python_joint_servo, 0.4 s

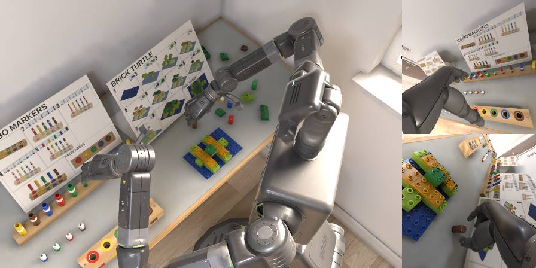R joints 25 76 -62 112 68 -23 -35, 365 -311 52, 26 -13 -96, 45 89 0, 25, tips 15 19 125, 15 75 126, 6 43 74, -10 41 66, -21 39 59. L joints 66 33 -48 116 45 -107 57, 470 135 336, 0 0 -100, -100 0 0, 96, tips 15 12 123, 21 -106 124, 4 -106 125, -13 -107 122, -28 -104 102. Torso joints 371. Base. Camera 92 596 1455, 14 -51 -85, -95 -32 4
right.servo_j([0.441, 1.325, -1.078, 1.948, 1.180, -0.400, -0.604])
right.gripper.move(0.025)
right.move_thumb(0.015, 0.019, 0.125)
right.move_index(0.015, 0.075, 0.126)
right.move_middle(0.006, 0.043, 0.074)
right.move_ring(-0.010, 0.041, 0.066)
right.move_little(-0.021, 0.039, 0.059)
left.servo_j([1.145, 0.574, -0.835, 2.033, 0.785, -1.875, 0.993])
left.gripper.move(0.096)
left.move_thumb(0.015, 0.012, 0.123)
left.move_index(0.021, -0.106, 0.124)
left.move_middle(0.004, -0.106, 0.125)
left.move_ring(-0.013, -0.107, 0.122)
left.move_little(-0.028, -0.104, 0.102)
torso.move(0.371)
base.move(0.000, 0.000, 0.000)

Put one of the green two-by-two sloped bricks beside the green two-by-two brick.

right.servo_j([0.432, 1.341, -1.071, 1.963, 1.162, -0.397, -0.566])
right.gripper.move(0.026)
right.move_thumb(0.015, 0.017, 0.125)
right.move_index(0.015, 0.076, 0.126)
